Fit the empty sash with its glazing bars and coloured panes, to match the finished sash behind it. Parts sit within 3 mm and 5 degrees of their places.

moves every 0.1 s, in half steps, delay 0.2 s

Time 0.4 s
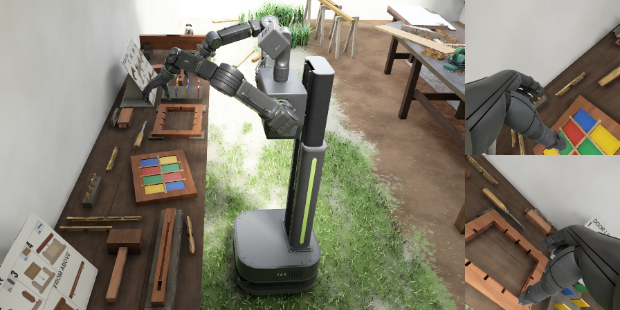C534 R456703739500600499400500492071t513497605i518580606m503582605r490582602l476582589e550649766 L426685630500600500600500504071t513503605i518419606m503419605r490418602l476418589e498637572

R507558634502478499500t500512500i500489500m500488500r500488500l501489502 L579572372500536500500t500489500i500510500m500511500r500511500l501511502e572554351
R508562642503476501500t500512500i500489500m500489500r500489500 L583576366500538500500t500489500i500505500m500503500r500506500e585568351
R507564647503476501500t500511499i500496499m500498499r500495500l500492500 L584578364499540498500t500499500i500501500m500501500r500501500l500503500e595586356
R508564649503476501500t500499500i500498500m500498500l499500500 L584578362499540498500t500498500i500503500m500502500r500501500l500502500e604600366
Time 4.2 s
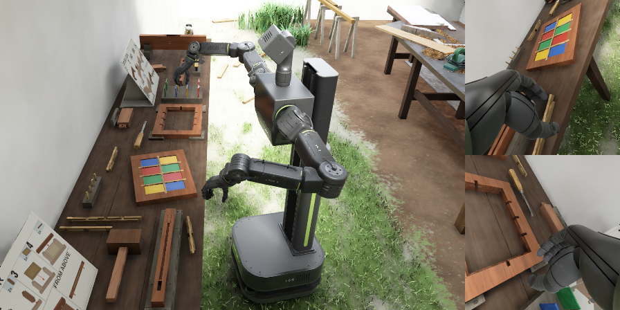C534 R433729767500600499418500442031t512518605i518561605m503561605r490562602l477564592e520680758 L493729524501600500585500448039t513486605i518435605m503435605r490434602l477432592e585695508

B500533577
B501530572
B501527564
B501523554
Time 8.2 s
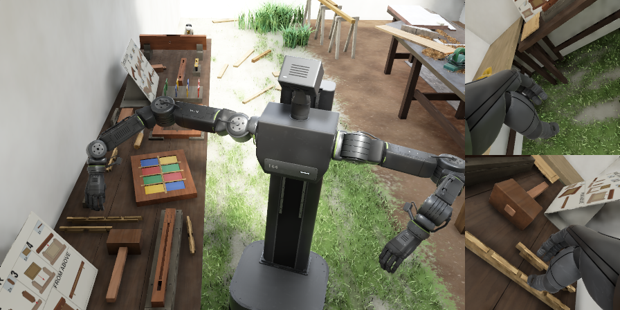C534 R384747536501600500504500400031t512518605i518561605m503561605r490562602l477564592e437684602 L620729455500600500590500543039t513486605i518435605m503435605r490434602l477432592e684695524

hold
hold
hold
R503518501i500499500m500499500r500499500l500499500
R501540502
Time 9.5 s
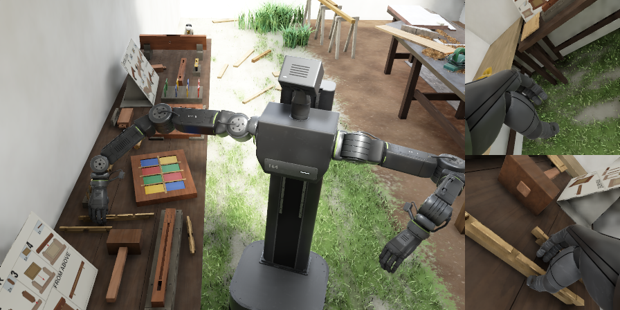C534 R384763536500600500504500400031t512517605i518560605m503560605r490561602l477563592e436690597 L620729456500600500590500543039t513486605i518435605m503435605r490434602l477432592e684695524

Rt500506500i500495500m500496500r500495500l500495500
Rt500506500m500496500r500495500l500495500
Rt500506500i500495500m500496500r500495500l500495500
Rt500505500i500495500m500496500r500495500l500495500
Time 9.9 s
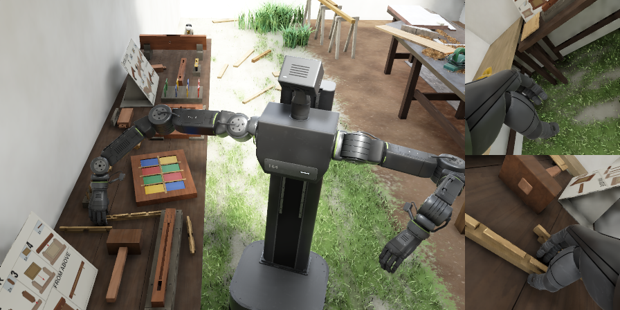C534 R384764536500600500504500400026t512520605i518559605m503559605r490559602l477560592e436690597 L620729455500600500590500543039t513486605i518435605m503435605r490434602l477432592e684695524

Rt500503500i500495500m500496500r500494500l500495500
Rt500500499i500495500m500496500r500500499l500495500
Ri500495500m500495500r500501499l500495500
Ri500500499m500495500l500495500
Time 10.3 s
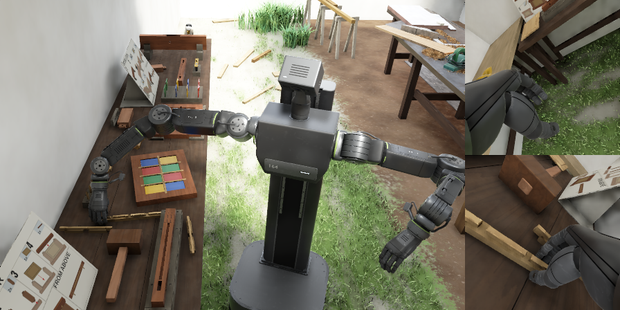C534 R384764536500600500504500400017t512524605i518553605m503554605r489554603l477554592e436690597 L620729455500600500590500544039t513486605i518435605m503435605r490434602l477432592e684695524

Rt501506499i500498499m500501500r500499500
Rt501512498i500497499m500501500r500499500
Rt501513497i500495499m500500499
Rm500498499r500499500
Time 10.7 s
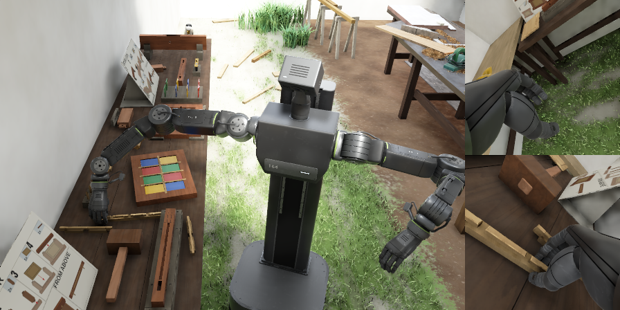C534 R384764536500600500504500400016t512522605i518550605m503551606r489555602l476548592e436690597 L620729455500600500590500543039t513486605i518435605m503435605r490434602l477432592e684695524

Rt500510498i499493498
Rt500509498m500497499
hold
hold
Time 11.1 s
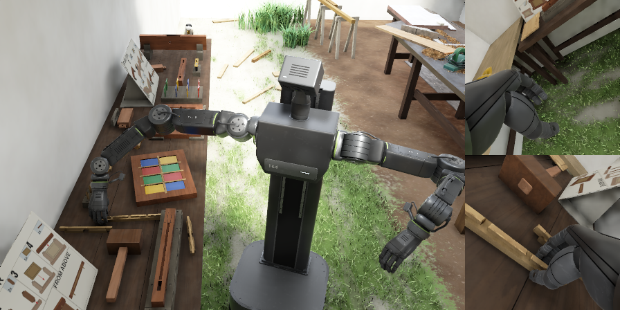C534 R384764536500600500504500400014t513525605i518551606m503553605r489554602l476548592e436690597 L620729455500600500590500543039t513486605i518435605m503435605r490434602l477432592e684695524

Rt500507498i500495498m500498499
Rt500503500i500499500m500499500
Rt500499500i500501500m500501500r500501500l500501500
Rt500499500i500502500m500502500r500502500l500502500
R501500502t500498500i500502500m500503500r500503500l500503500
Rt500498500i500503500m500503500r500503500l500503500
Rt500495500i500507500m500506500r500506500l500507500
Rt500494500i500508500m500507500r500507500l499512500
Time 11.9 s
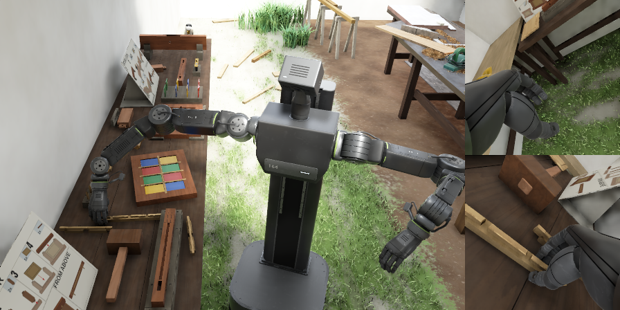C534 R384764536500600500504500400019t512522605i517553606m503555605r489556602l476550592e436690597 L620729455500600500590500543039t513486605i518435605m503435605r490434602l477432592e684695524

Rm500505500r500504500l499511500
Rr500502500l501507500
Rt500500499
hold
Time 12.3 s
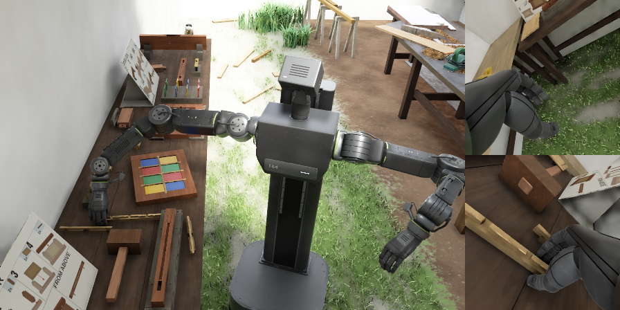C534 R384764536500600500504500400032t512517605i517561606m503561605r489562602l476562592e436690597 L620729455500600500590500543039t513486605i518435605m503435605r490434602l477432592e684695524

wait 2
R503494501
R503478501
R509460503
R535456505498498501500
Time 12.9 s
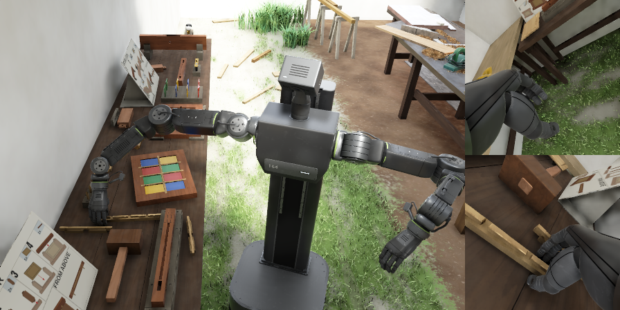C534 R384764536500600500504500400031t512517604i517561606m503561605r489562602l477563592e436690597 L620729455500600500590500543039t513486605i518435605m503435605r490434602l477432592e684695524

R570462509500496500500
R599474512500494500500
R612484515500494500500
R599492514500494500500
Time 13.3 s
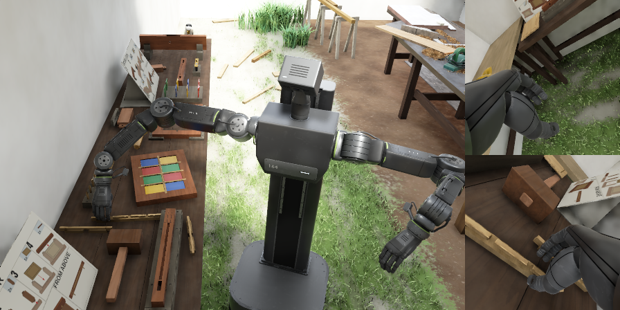C534 R389758537500600500505500400031t512517604i517561606m503561605r489562602l477563592e437685602 L620729455500600500590500543039t513486605i518435605m503435605r490434602l477432592e684695524

R580496512
R549498507
R525498505499498498500
hold
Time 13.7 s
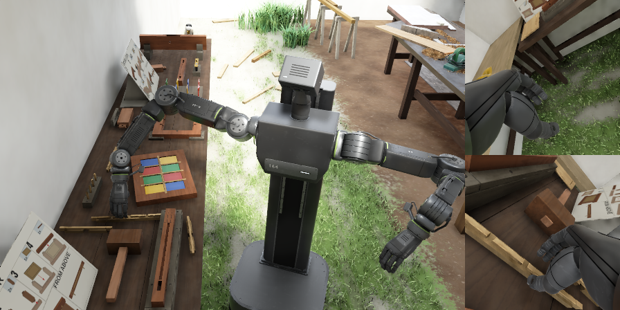C534 R404757538499600500508500400031t512517604i517561606m503561605r489562602l477563592e441675609 L620729455500600500590500544039t513486605i518435605m503435605r490434602l477432592e684695524

hold
hold
R503514501i500499500m500499500r500499500
R503530501
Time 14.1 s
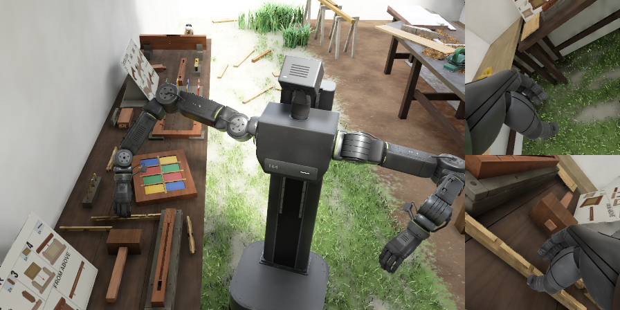C534 R406757539500600500509500400031t512517604i517561606m503561605r489562602l477563592e441674610 L620729455500600500590500543039t513486605i518435605m503435605r490434602l477432592e684695524

R503542501
R501542502
R501530502
hold
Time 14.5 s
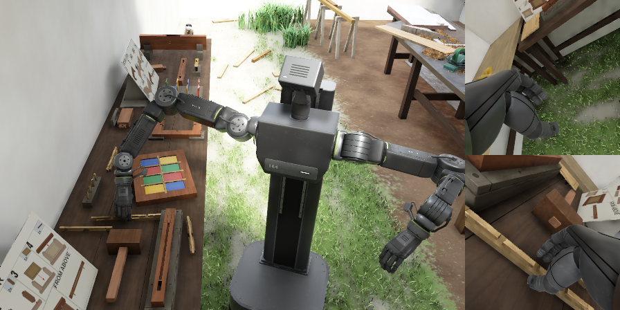C534 R406761539500600500509500400031t512517604i517561606m503560605r489561602l477563592e441676609 L620729455500600500590500543039t513486605i518435605m503435605r490434602l477432592e684695524

R501506502
Rt500502501i500496500m500497500r500497500l500499500
Rt500504501i500494500m500495500r500495500l500497500
Rt500504500i500494500m500495500r500495500
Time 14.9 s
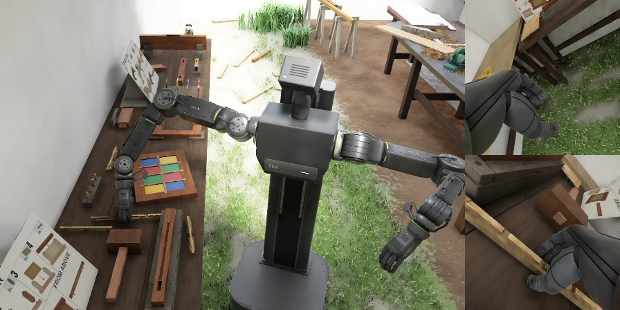C534 R406764539500600500509500400030t512517604i517560606m503560605r489561602l477563592e440678608 L620729455500600500590500544039t513486605i518435605m503435605r490434602l477432592e684695524

Rt500506500i500494500m500495500r500495500l500497500
Rt500506500i500493500m500495500r500495500l500496500
Rt500505500i500493500m500495500r500495500l500496500
Rt500501500i500496500m500494500r500495500l500496500
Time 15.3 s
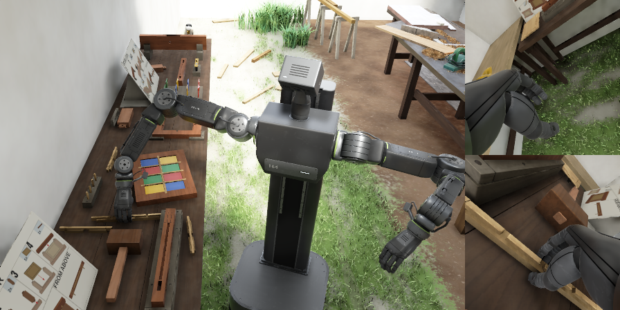C534 R406764539500600500509500400019t512523605i517553606m503554605r489555602l477560592e440678608 L620729455500600500590500544039t513486605i518435605m503435605r490434602l477432592e684695524

Ri500499499m500494499r500495500l500495500
Rt501507498i500495498m500499499r500492500l500491500
Rt501514497i500493498r500494500l500490500
Rt501515496r500499499
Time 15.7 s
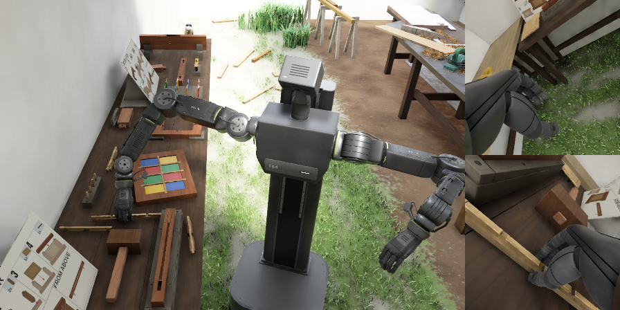C534 R406764539500600500509500400016t512522605i517550606m503549606r489550602l477555592e440678608 L620729455500600500590500543039t513486605i518435605m503435605r490434602l477432592e684695524

Rt501514496m500498499r501497499
Rt501512497
Rr501497499
Rt500512497r500496498
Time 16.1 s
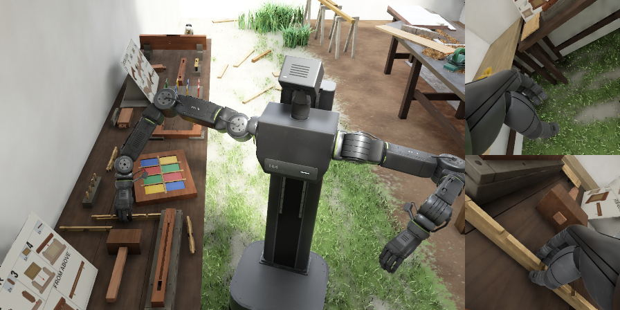C534 R406764539500600500509500400014t513524605i518550606m503551605r489549603l477546592e440678608 L620729455500600500590500543039t513486605i518435605m503435605r490434602l477432592e684695524

hold
hold
R501476502
R501450502
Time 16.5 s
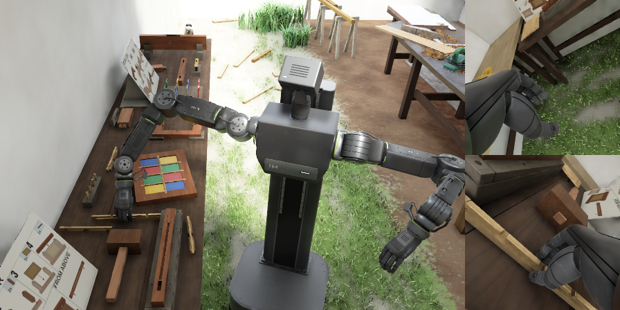C534 R406764539500600500509500400014t513523605i518550606m503550605r489549603l477546592e440678608 L620729455500600500590500543039t513486605i518435605m503435605r490434602l477432592e684695524

R501416502500502500500
R503390501498504501500
R503364503494514502500
R502346506490526503500
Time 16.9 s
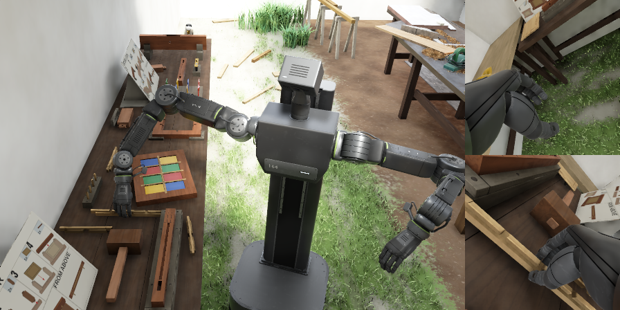C534 R406757539500600500508500400014t513523605i518550606m503550605r489548603l477546592e441675610 L620729455500600500590500543039t513486605i518435605m503435605r490434602l477432592e684695524

R491342526485540505500e564422563
R479352551480552509500e577436576
R458388591476562510500e584466591
R443430623474568510500e583496595
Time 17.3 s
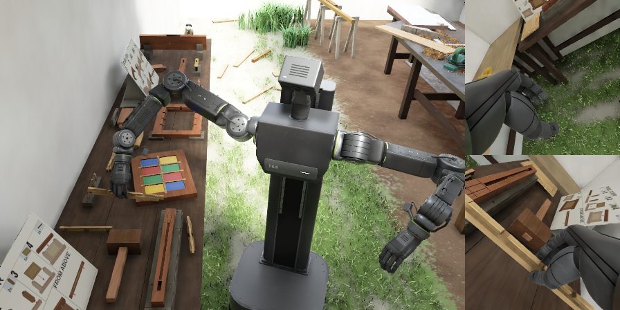C534 R405734540497600495494495400014t513523605i518550606m503550605r489548603l477546592e448663616 L620729455500600500590500543039t513486605i518435605m503435605r490434602l477432592e684695524

R429468647473568509500e577516589
R426490654473568509500e572532582
R425500652476566510500e564536568
R430502642478562509500e553532552
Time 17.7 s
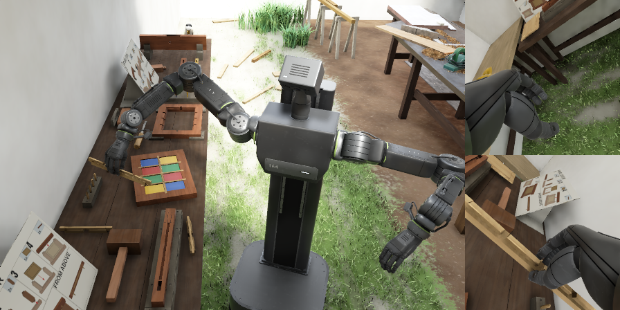C534 R396722558488598484461480410014t513523605i518550606m503550605r489548603l477546592e460660631 L620729456500600500590500543039t513486605i518435605m503435605r490434602l477432592e684695524

R443502617483550507500
R457500587487538506500
R475500552
hold
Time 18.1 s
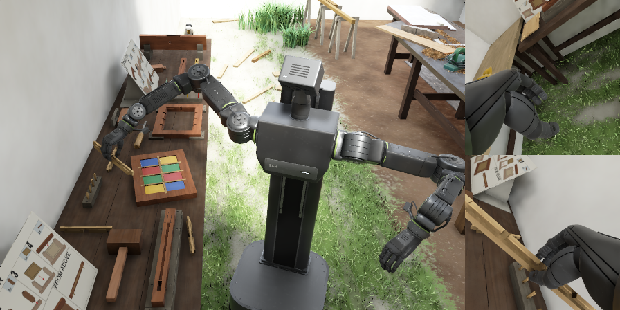C534 R385722579478595478436468430014t513523605i518550606m503550605r489548603l477546592e469665640 L620729456500600500590500543039t513486605i518435605m503435605r490434602l477432592e684695524

Rt499512497m501499500r501497499
R499500503
hold
hold
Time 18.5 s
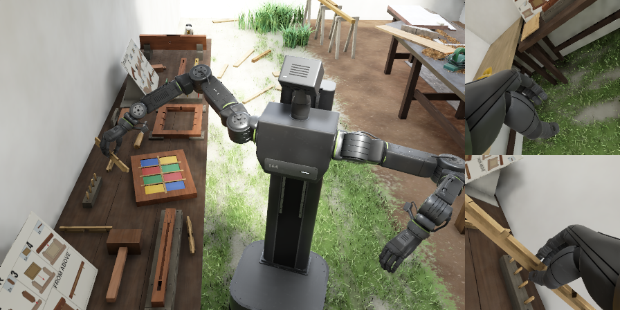C534 R383722583475594477432466435014t513523605i518550606m503550605r489549603l477546592e471667642 L620729456500600500590500543039t513486605i518435605m503435605r490434602l477432592e684695524

hold
hold
hold
R499500498
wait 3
B500500499
B497499491
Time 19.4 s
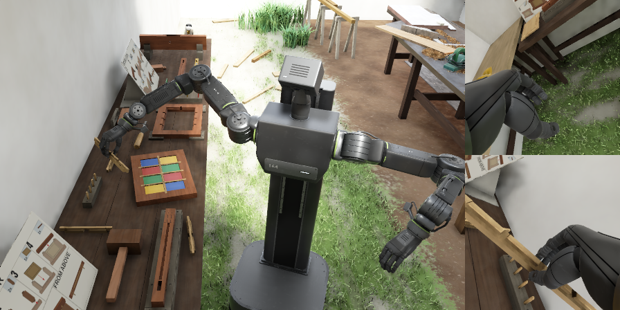C534 R383722583475594478432466435014t513523605i518550606m504550605r489549603l477546592e471666641 L620729456500600500590500543039t513486605i518435605m503435605r490434602l477432592e684695524

B492497475
R501498504 B487495457
B483494443
B480493434
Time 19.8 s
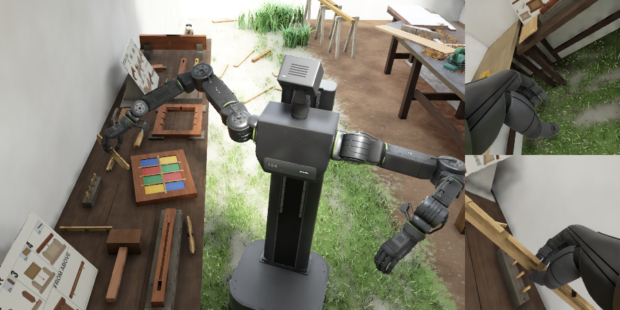C534 R383722593474594479429467438014t513523605i518550606m504550605r489549603l477546592e473666645 L615730455500600501592500539039t513486605i518435605m503435605r490434602l477432592e682695522

B478493430
B479493432
R502498499 B482494441
B486495454
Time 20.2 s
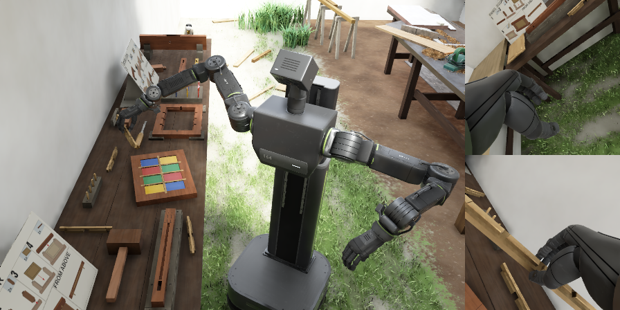C534 R389722636470594484419466452014t513523605i518550606m504550605r489549603l477546592e486666669 L591729457500600500598500522039t513486605i518435605m503435605r490434602l477432592e670695510

B491497471
B496498486
B497497487
B494494473
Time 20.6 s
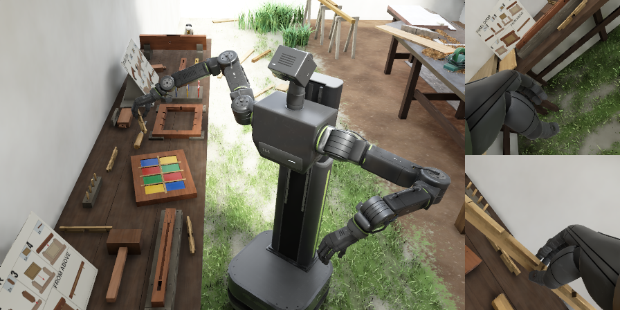C534 R397722662469594487414466462014t513523605i518550606m504550605r489549603l477546592e500667686 L577729461500600500599500510039t513486605i518435605m503435605r490434602l477432592e660695503

B489490454
B485488440
B483486433
B482486431
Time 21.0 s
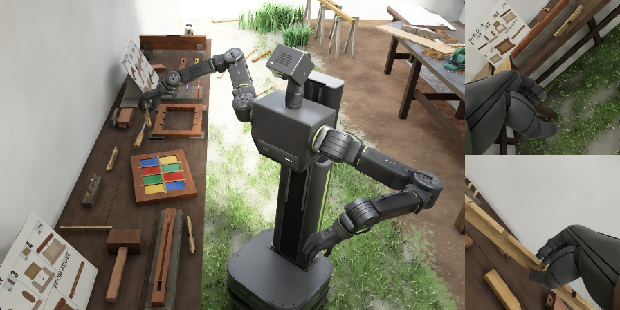C534 R404722680468594491411466470014t513523605i518550606m504550605r489549603l477546592e506666694 L564730463500600501600500501039t513486605i518435605m503435605r490434602l477432592e653695500

B483486434
B486488443
B490491457
B494495475
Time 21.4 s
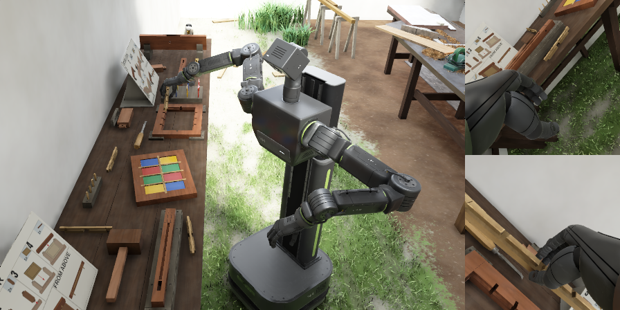C534 R423722720466594497407466488014t513523605i518550606m504550605r489549603l477546592e527666713 L540729476500600500598500482039t513486605i518435605m503435605r490434602l477432592e633695494

hold
hold
hold
hold
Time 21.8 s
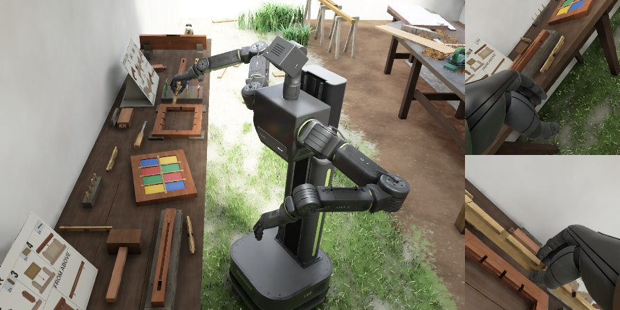C534 R432722731466594499406466494014t513523605i518550606m504550605r489549603l477546592e537667720 L532729481500600500597500476039t513486605i518435605m503435605r490434602l477432592e624695493

hold
R503516501
R501538497
R503570495498498501500
